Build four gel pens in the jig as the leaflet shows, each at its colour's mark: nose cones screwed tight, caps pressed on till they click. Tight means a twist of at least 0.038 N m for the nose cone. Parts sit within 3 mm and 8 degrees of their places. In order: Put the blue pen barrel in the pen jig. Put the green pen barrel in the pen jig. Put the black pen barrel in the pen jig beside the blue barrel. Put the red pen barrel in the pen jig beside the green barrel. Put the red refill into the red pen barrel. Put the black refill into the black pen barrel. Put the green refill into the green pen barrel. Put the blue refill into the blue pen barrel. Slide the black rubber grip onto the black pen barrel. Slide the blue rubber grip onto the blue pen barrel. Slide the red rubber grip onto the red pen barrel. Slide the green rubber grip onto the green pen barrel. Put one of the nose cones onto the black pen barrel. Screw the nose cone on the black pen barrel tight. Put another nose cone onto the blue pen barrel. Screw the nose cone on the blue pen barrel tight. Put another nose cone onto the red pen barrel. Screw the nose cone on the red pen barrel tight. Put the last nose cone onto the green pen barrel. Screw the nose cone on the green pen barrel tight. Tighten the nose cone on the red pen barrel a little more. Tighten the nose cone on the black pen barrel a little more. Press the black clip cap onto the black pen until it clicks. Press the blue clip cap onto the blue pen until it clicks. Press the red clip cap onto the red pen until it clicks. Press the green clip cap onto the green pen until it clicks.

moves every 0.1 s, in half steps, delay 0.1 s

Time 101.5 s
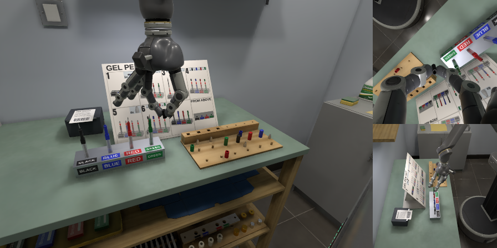C527 R483547366504600498407504538005t500484676i530625657m500511679r470625657e551419327

R397486496497500494500
R399492497498502495500
R397496496498502495500e422544514
R397500496498500495500e420550513
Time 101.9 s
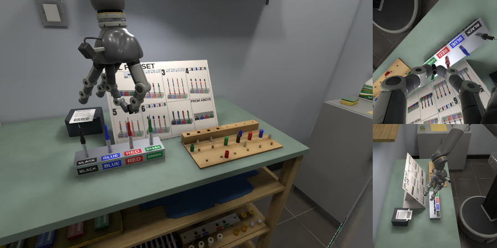C527 R460544365509600496408510538005t500484676i530625657m500511679r470625657e534426330

R399508497500500496500
R400512495499500497500
R407516494
R421520495500500500500
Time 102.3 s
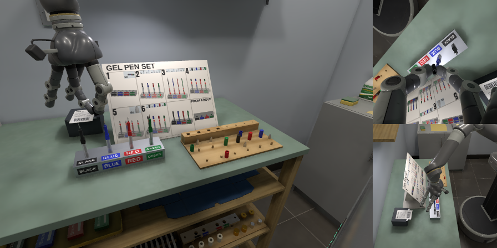C527 R437546363513599494409514538005t500484676i530625657m500511679r470625657e515438332

R448520499
R470516500502500501500
R488508500
hold
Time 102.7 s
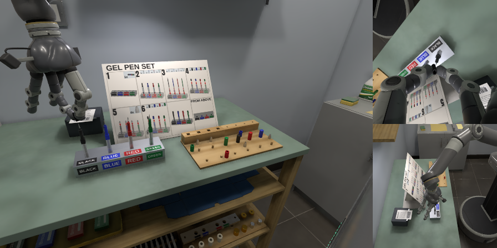C527 R427550363513599494409515538005t500484676i530625657m500511679r470625657e503447330

hold
hold
hold
R499508502
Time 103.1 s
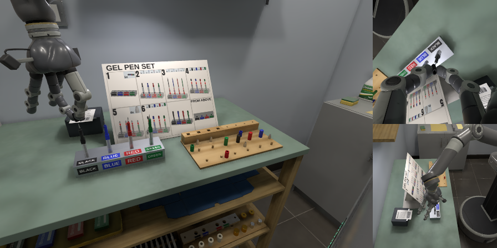C527 R427550363513599494409514539005t500484676i530625657m500511679r470625657e503447330

R498514504
R498516504
R499512502499500502500
R500512500
